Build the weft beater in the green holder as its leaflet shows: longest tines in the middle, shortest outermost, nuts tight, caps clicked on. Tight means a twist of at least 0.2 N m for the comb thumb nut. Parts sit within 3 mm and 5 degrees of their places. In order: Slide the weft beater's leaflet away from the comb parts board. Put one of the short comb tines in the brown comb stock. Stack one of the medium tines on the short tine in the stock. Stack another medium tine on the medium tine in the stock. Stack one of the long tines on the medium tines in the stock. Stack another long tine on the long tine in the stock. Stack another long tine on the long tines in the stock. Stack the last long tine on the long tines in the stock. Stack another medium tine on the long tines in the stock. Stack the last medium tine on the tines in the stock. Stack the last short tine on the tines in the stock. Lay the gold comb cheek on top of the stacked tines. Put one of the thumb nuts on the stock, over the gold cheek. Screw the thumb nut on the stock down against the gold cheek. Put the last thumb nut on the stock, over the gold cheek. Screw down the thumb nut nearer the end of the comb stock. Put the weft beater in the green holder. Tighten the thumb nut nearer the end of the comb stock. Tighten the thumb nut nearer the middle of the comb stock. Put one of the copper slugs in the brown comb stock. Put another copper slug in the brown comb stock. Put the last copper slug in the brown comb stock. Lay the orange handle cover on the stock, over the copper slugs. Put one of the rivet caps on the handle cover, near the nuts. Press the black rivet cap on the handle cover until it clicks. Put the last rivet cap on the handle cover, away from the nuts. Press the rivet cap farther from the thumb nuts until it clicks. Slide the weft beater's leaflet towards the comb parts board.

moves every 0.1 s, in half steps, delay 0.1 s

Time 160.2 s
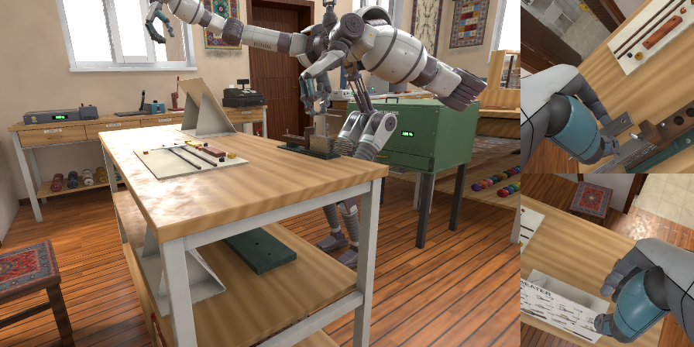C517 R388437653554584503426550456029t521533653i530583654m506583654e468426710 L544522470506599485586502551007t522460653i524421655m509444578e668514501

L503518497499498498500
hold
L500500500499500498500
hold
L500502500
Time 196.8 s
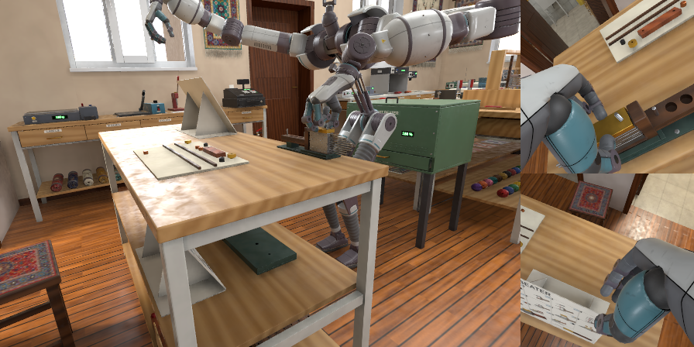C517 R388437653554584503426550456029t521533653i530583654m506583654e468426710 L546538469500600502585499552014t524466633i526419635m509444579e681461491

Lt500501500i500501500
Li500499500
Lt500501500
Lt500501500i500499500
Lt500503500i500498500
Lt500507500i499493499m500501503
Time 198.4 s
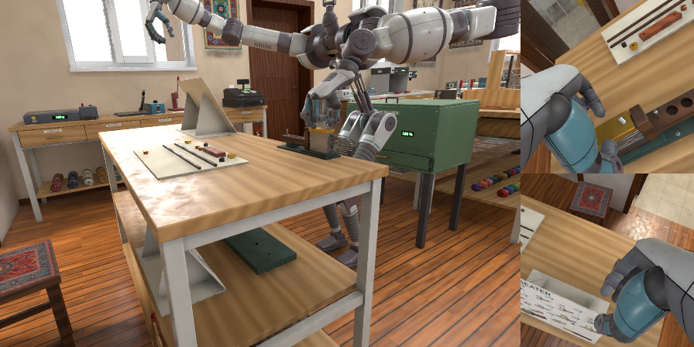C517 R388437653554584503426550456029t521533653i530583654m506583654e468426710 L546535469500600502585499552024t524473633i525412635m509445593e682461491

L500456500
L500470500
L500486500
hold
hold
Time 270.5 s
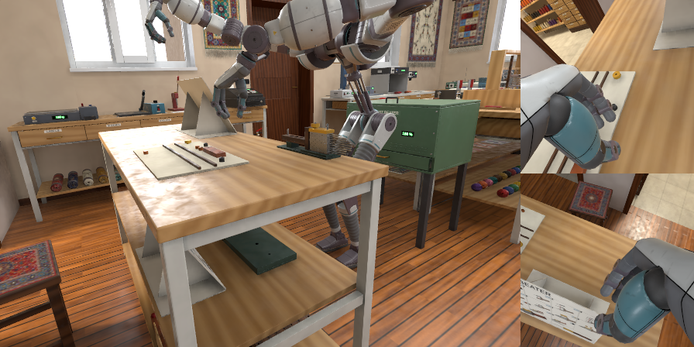C517 R388437653554584503426550456029t521533653i530583654m506583654e468427710 L473524512502600502597498475030t522467653i533417655m509417655e607444479

L389532563497450503500
L388536562497450503500e372494546
L388536559497450503500e367504556
L392536558497452503500e372514562
L407532551496458501500e388518562
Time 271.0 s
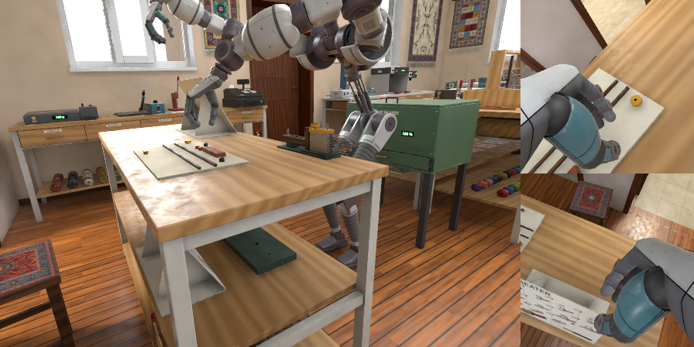C517 R388437653554584503426550456029t521533653i530583654m506583654e468427710 L444533527502600502598498518030t522467653i533417655m509417655e575441489

L424526542494464502500e409516557
L446522529497474503500e435514544
L463516521497484503500e456510531
L481510508498490501500e477508516
L493502504498496501500e494502505
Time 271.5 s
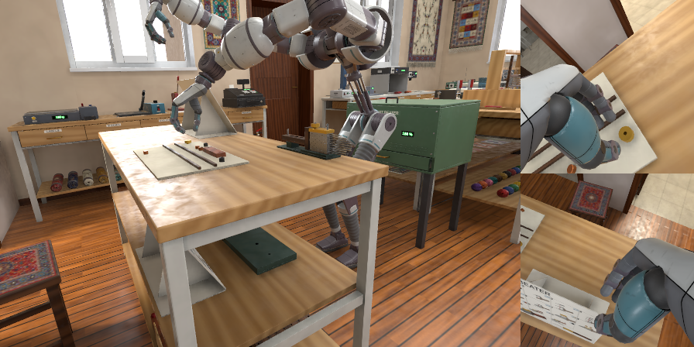C517 R388437653554584503426550456029t521533653i530583654m506583654e468427710 L429538536501600500591499541030t522467653i533417655m509417655e553445502

Le500502500
hold
L500500500
L497510503
L495522507
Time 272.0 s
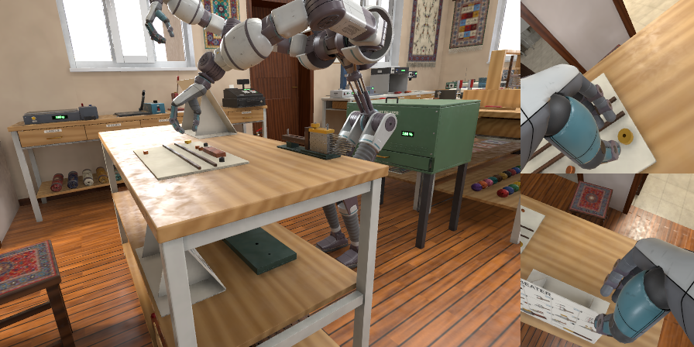C517 R388437653554584503426550456029t521533653i530583654m506583654e468427710 L428538536500600500591500542030t522467653i533417655m509417655e552445503

L495530509
L498530510
L498524507
L500520503
L500518500
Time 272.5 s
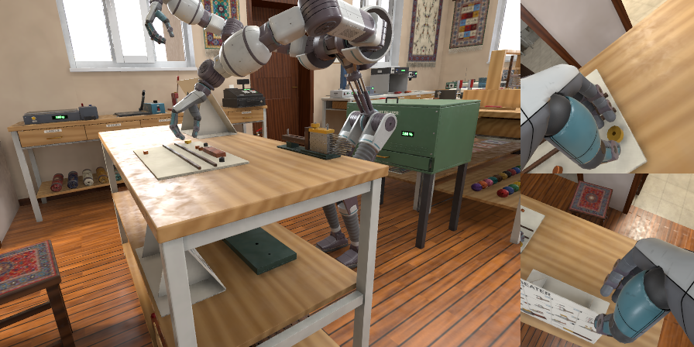C517 R388437653554584503426550456029t521533653i530583654m506583654e468427710 L427545538501600500591499542030t522467653i533417655m509417655e550449504

L500518500
L498516501e495502504
L498516501
L500510500
hold
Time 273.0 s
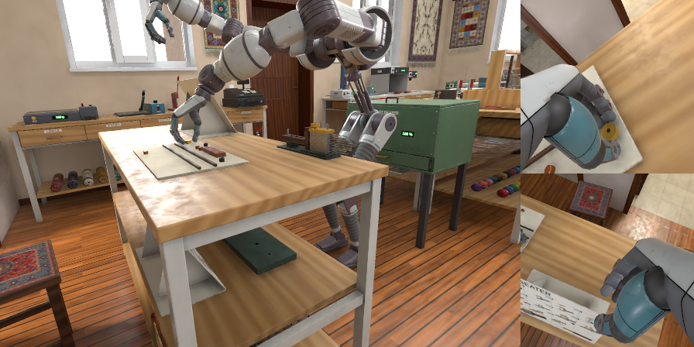C517 R388437653554584503426550456029t521533653i530583654m506583654e468427710 L427549538500600500591500542030t522467653i533417655m509417655e549451505

hold
Lt500498500i500502500m500503500
Lt500495500i500505500m500505500
Lm500506500
Lt500496500i500506500m500506500
Lt500496500i500505500
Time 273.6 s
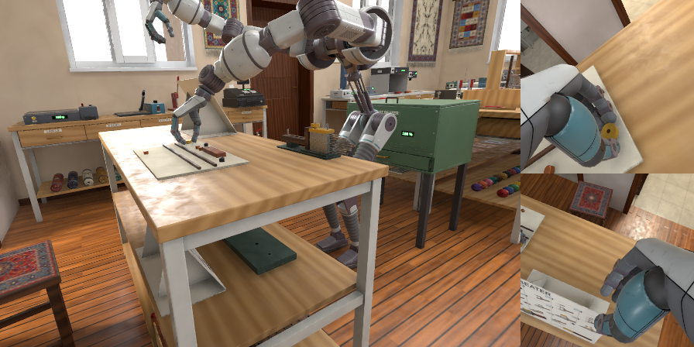C517 R388437653554584503426550456029t521533653i530583654m506583654e468427710 L427549538500600500591500542024t522464653i533419655m509421655e549451505

Lt500499499i500501499m500501499
Lt500493498i500503498m500502498
Lt501488497i499505498m500504498
Lt501486496i499507498m500505498
Lm500505498
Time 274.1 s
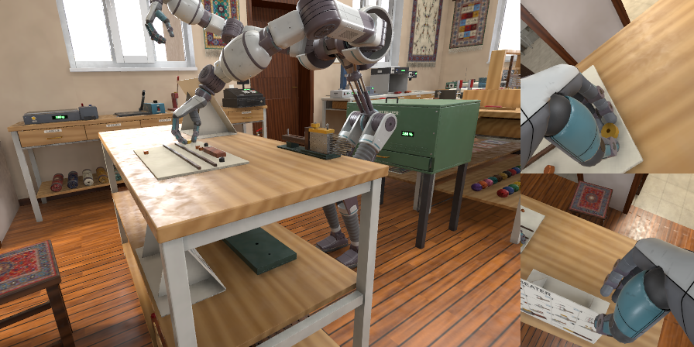C517 R388437653554584503426550456029t521533653i530583654m506583654e468427710 L427549538500600500591500542018t522462653i534422654m509424654e549451505

Lt501491498i499506499
Lt501493498m500504499
Lt501492498
L500496500t501489497i499506498m500505498
L500480500t501491498i499505499m500503499
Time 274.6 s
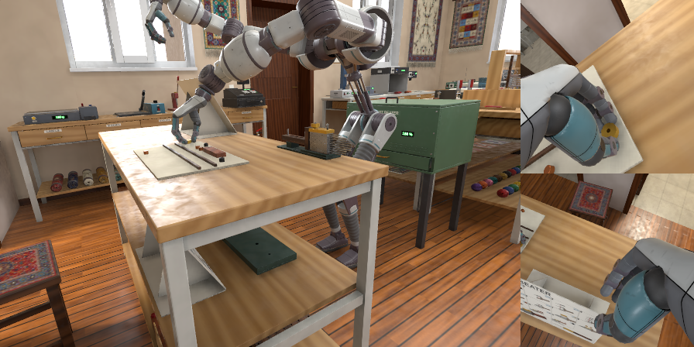C517 R388437653554584503426550456029t521533653i530583654m506583654e468427710 L427549538500600500591500542017t522461653i534422655m509425654e549451505

L505462496
L521450488
L542450476e543464470
L570452455500498500500i499506498e568464454
L592456442t501490497m499504498e592470442
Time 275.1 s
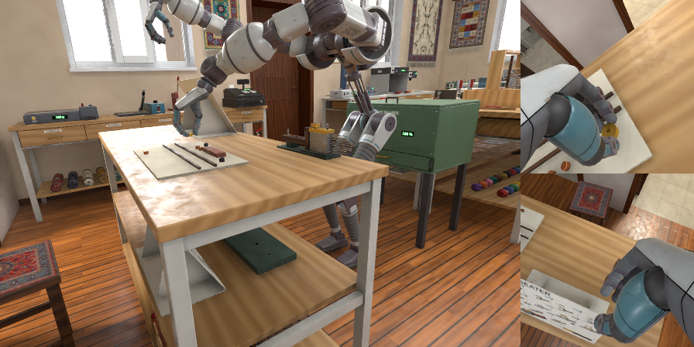C517 R388437653554584503426550456029t521533653i530583654m506583654e468427710 L431540536500600500591500542017t522461653i533422655m509425654e555446501

L609458434502496499500t501488497i499507498m499505498e610472438
L615456429t501487497e624472439
L618458426e630478444
L621464426500498497500e634490449
Re501502502 L621468426500496497500i499508497e637496459
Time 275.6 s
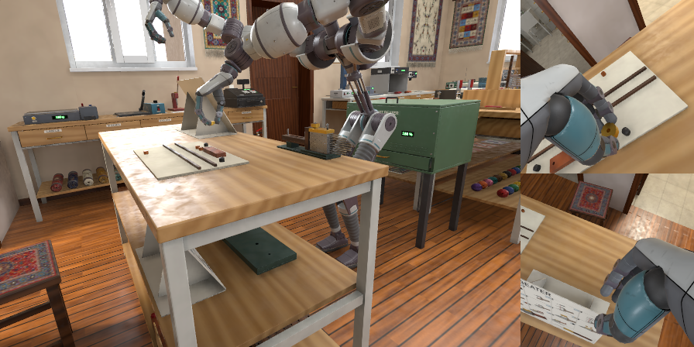C517 R388437653554584503426550456029t521533653i530583654m506583654e468427710 L458529519500600500590500544017t522461653i534422655m508425654e583439486

L621470426e639500468
L622478425502496499500e643510475
L622482425e651522482
L624488424500496497500e649528491
L624490424e651536500
